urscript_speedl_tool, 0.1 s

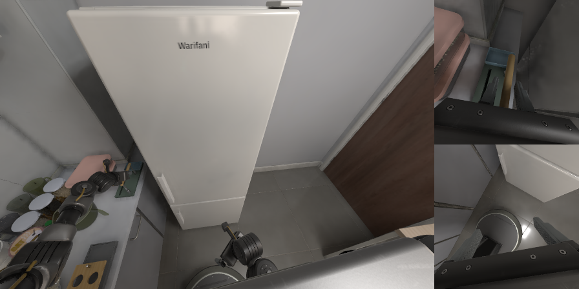R 40 774 141, -30 94 17, 63 5 78, 110. L -532 712 491, -9 70 71, 99 0 12, 34. Base. Camera 976, 0 70 72, 100 0 0

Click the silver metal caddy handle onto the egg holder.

speedl(in_tool([0.000, 0.000, 0.000, 0.00, 0.00, 0.00]), a=5) # right
rq_move(0) # right
speedl(in_tool([0.000, 0.000, 0.000, -0.03, 0.00, -0.03]), a=5) # left
rq_move(255) # left
set_base([0.000, 0.000, 0.00])
